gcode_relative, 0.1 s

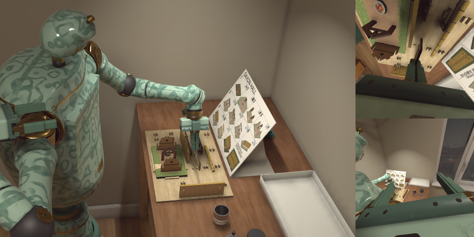R 108 -295 624, 84 53 -8, 53 -82 20, 110. L 453 301 107, 12 -40 -91, 96 26 1, 3. Base. Camera 500 -1187 1276, -7 82 -57, 99 11 5

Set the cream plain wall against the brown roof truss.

T2 G91 G1 X-17.1 Y9.4 Z0.3 A0.1 B0.1 C0.1 S0.3
